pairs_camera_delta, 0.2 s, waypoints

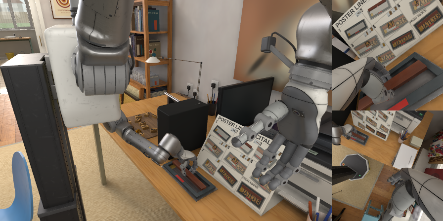R 146 82 371, -74 68 -2, 57 64 52, 104, tips 9 -10 133, 25 112 135, 7 113 135, -11 113 131. L 112 314 1076, -1 91 42, -83 22 -51, 25, tips 15 -30 134, 26 -72 135, 7 -72 135, -11 -46 61. Base. Camera 750, 0 -92 -40

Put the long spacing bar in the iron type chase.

R: position x=+0 y=+0 z=+0 thumb thumb_x=+0 thumb_y=+0 thumb_z=+0 index index_x=+0 index_y=+0 index_z=+0 middle middle_x=+0 middle_y=+0 middle_z=+0 ring ring_x=+0 ring_y=+0 ring_z=+0 | L: position x=-1 y=+5 z=+2 rotation rx=-1.0 ry=+0.1 rz=-0.5 grip=-15 thumb thumb_x=+1 thumb_y=-13 thumb_z=-4 index index_x=-1 index_y=+7 index_z=-2 middle middle_x=+0 middle_y=+5 middle_z=-2 ring ring_x=+0 ring_y=+1 ring_z=+0 | base forward=+0 left=+0 turn_left=+0.0
